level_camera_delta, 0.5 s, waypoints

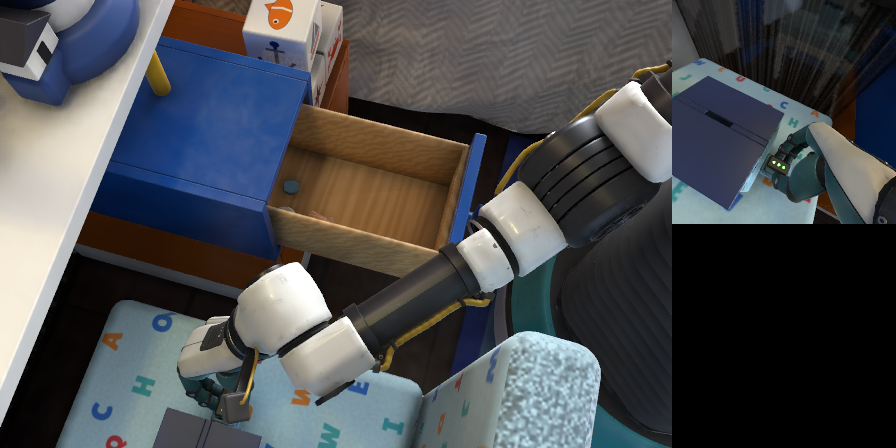R -137 846 89, 11 92 -38, -96 20 20, 14, tips 16 32 124, 24 61 126, 6 61 125, -10 40 64, -21 39 57. Camera 1370, -1 94 35, 100 1 0

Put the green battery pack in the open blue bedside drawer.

R500462499500500500486t501512497i498492497m500494498r500500495l500501496
